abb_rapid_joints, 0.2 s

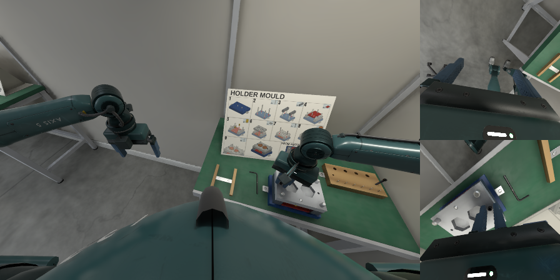R joints 79 66 -101 128 73 -76 -80, 334 -251 88, 0 1 -100, 58 81 1, 15. L joints 80 60 -85 117 -96 89 -123, 400 248 161, 0 0 -100, 0 -100 0, 110. Torso joints 429. Base. Camera 108 1 555, 67 1 -74, 1 -100 0
T_ROB_R: MoveAbsJ [78.8,66.4,-100.8,127.8,73.4,-75.9,-80.5], vmax, fine, tool0;
T_ROB_R: g_MoveTo 15.5;
T_ROB_L: MoveAbsJ [79.9,60.1,-84.7,117.2,-96.1,89.2,-123.1], vmax, fine, tool0;
T_ROB_L: g_MoveTo 110.0;
Set_torso [428.5];
Set_base [0.0,0.0,0.0];

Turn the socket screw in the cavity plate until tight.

T_ROB_R: MoveAbsJ [81.6,66.3,-104.0,128.0,73.6,-74.7,-110.0], vmax, fine, tool0;
T_ROB_L: MoveAbsJ [79.9,60.1,-84.7,117.2,-96.0,89.2,-123.1], vmax, fine, tool0;
Set_base [0.2,-0.2,0.0];
